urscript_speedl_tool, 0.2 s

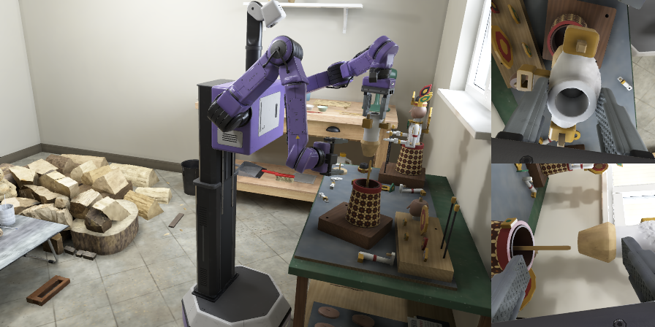R 335 423 1264, 77 16 62, 6 -98 18, 94. L 446 286 1316, 0 100 0, -75 0 67, 49. Base. Camera 750, 1 34 94, 100 -3 0

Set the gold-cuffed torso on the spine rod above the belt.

speedl(in_tool([0.000, 0.000, 0.000, 0.00, 0.00, 0.00]), a=5) # right
rq_move(0) # right
speedl(in_tool([-0.001, -0.024, 0.051, 0.00, 0.00, 0.00]), a=5) # left
rq_move(150) # left
set_base([0.000, 0.000, 0.00])
